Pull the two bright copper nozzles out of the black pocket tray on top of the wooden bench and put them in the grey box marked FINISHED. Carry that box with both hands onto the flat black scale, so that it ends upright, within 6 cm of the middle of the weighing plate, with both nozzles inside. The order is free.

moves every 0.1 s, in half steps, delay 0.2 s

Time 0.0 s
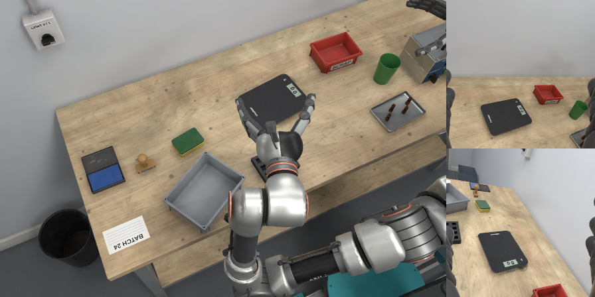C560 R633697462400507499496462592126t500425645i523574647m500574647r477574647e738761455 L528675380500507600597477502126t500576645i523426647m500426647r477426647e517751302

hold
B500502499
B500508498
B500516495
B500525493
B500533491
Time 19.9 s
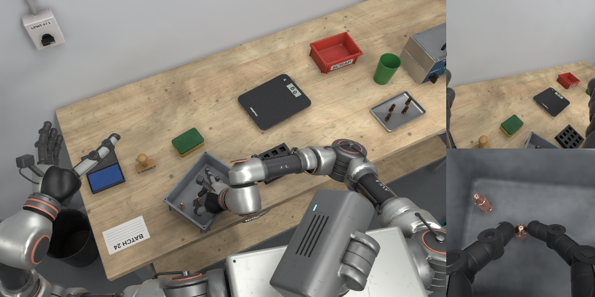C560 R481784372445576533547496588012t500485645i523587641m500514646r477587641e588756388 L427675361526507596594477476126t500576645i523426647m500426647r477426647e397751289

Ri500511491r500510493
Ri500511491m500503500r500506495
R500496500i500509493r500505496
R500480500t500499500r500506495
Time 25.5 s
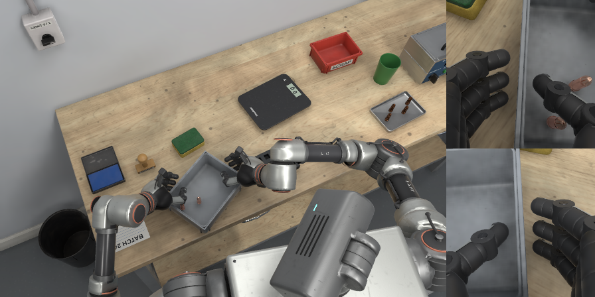C560 R504781395441568544559500580020t500480645i523517647m500518646r477517647e618759390 L464782380543568559580500441020t500520645i523483647m500483647r477483647e424787278

Rt500504500i500495500m500495500r500495500 Lt500496500i500506500m500506500r500506500
Rt500505500i500494500m500495500r500494500 Lt500495500i500506500m500506500r500506500
Rt500505500i500495500m500495500r500495500 Li500505500m500505500r500505500
Ri500495500m500495500r500495500 Lt500496501i500506500m500506500r500506500
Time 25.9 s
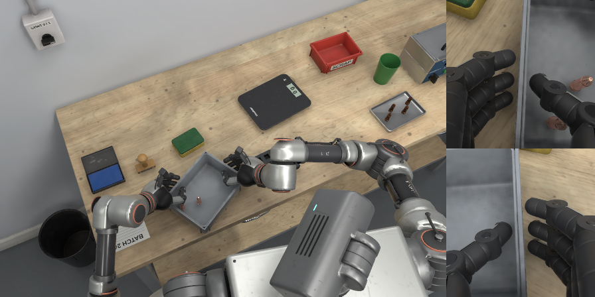C560 R504781395441568544559500580012t500484645i523512647m500513647r477512647e618759390 L464781380543568559580500441011t500517645i523488647m500488647r477488647e424787278

Rt500505500m500495500r500494500 Lt500495501i500506500m500506500r500506500
Rt500505500i500499499m500495500 Lt500495500i500501500m500505500r500505500
Rt500499500m500495500 Lt500498499i500503499m500501499r500501499
Rt500507497i500493498m500497499r500496498 Lt500490495i500507496m500504497r500504497
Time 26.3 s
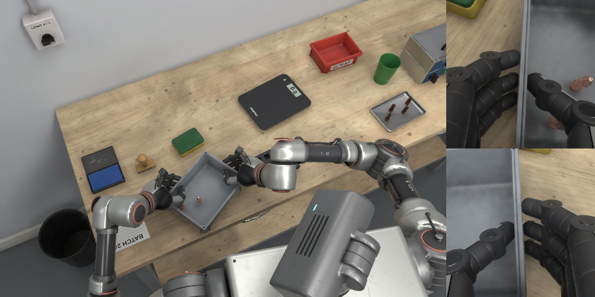C560 R504781395441568544560500580003t500488645i523510647m500508647r477506647e618759390 L464781380543568559580500441001t500513646i523491648m500494647r477494647e424787278

Rt500515492i500488495m500494496r500492495 Lt500483490i500513494m500509495r500509495
Rt500523488i500485494m500491495r500489494 Lt500478487i500515493m500511494r500512494
R500496500t500522488 L500496500m500510496r500510496
R500478500 L500478500t500479489
R502456502 L500456502
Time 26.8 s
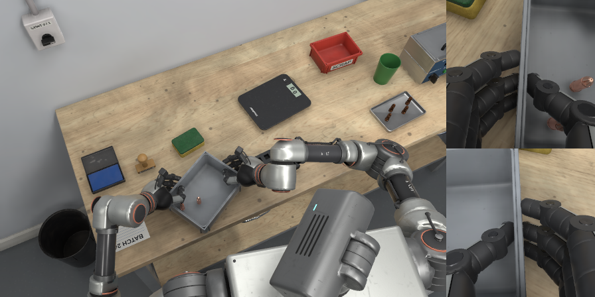C560 R504781395441568544560500580000t500489644i523508647m500505645r477505646e618759390 L464781380543568559581500441000t500511644i523492647m500495646r477495646e424787278

R508440510500502500500r500489495 L506438512500502500500
R519432525500504500500 L517432529500504500500e476480581
R537454545498506498500 L532452555500508500500e493486602
R550480564498508498500 L546478577500510500500e511494608
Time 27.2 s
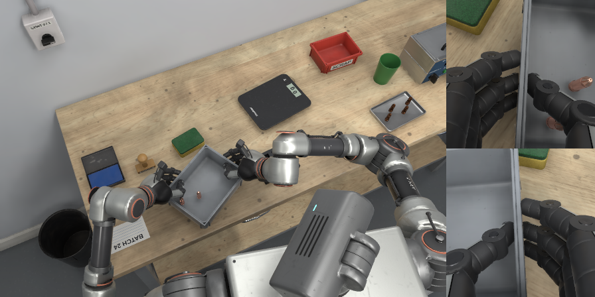C560 R506769397441567545561500579000t500489644i523508647m500505645r477505646e618752393 L466770383544568559580500440000t500511644i523492647m500496646r477495646e419783289

R556494574500510500500 L551492588500510500500e523498605
R558500574500510500500 L553498588500510500500e533498599
R500500500500500500500 L500500500500500500500
Rm500494497
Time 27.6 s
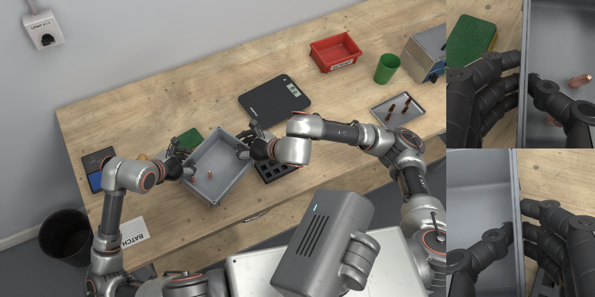C560 R516766411444568548566500575000t500486645i523503645m500502644r477503646e628749393 L474766395547568556576500436000t500513645i523494646m500497645r477497646e421782306

Rt500522489i500488495m500492496r500488494 Lm500509496r500510495
Rt500521489i500488495m500492497r500489495
hold
Rt500522488
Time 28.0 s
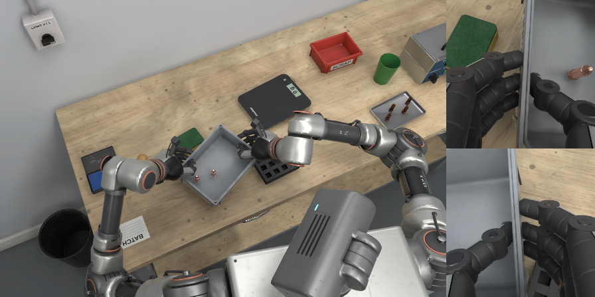C560 R515767409445568548566500575000t500489645i523506646m500504645r477505646e627749393 L473767396547569555577500436000t500512645i523494646m500497645r477495646e421782306

Le478482493
Le446450484
L502500500e431428480
Le433420482
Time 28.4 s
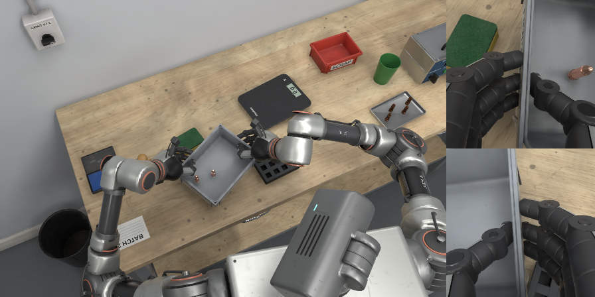C560 R515767409445568548566500575000t500489645i523507646m500504645r477505646e627749393 L473768396546569555577500436000t500512645i523494646m500497645r477495646e415777304

Le438416484
Le446416488
L504500500e454418493
Le464422497
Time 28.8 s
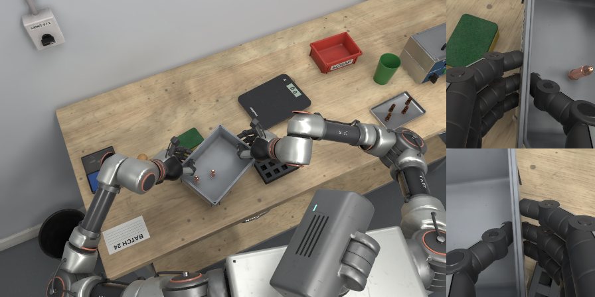C560 R515767409445568548566499575000t500489645i523507646m500504645r477505646e627749393 L473767396546569555577500436000t500512645i523494646m500497645r477495646e401758301

Le470428497
Le476432499
Le482442501
Le486450502
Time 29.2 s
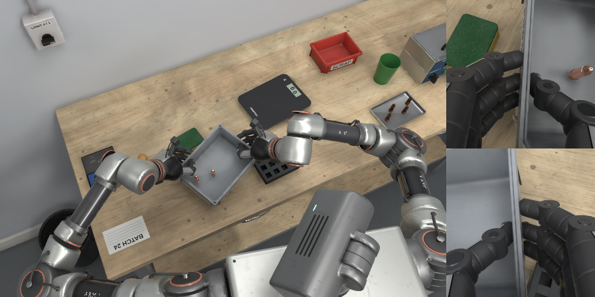C560 R515767409445568548566500576000t500489645i523507646m500504645r477505646e627749393 L473767396546569556577500436000t500512645i523494646m500497645r477495646e394742300

Le490450506
Le494464506
hold
hold
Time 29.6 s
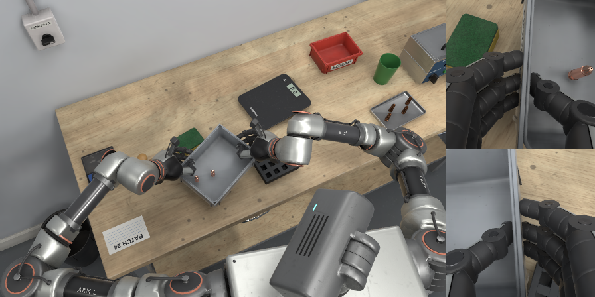C560 R515767409445568548566500576000t500489645i523507646m500504645r477505646e627749393 L473767396546569555577500436000t500512645i523494646m500497645r477495646e392732301

hold
R508500512500500500500 L517500521500504498500
R521500531500504500500 L531500543500506498500
R537500551500506502500 L544502567500508500500
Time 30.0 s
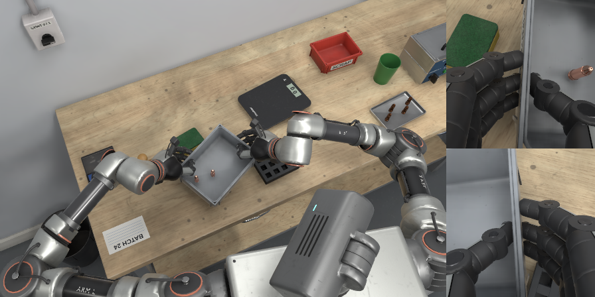C560 R517766411446568549566499575000t500489645i523507646m500504645r477505646e628749393 L474767398548569555576500435000t500512645i523494646m500497645r477495646e392733303

R546502565498508502500 L554500584500510500500
R550502572498508500500 L559500590500510500500
R550500572500508500500 L559500592500510500500
R550500570500510500500 L559500592502510500500
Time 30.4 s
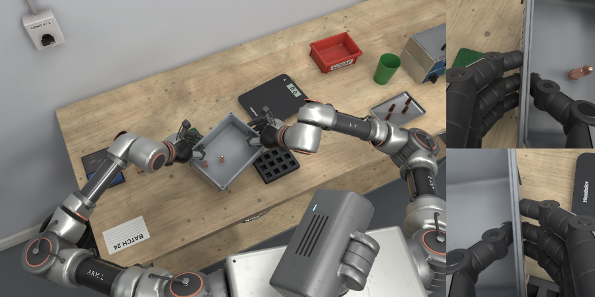C560 R526767424448568552571500571000t500489645i523507646m500504645r477505646e637747392 L483768414551569551572499430000t500512645i523494646m500497645r477495646e400741322

R550502570500510502500 L561500590502512498500
R550502572500510502500 L561500590500512498500
R550502572500510500500 L561500592502510500500
R550500572500508500500 L561500592502510500500
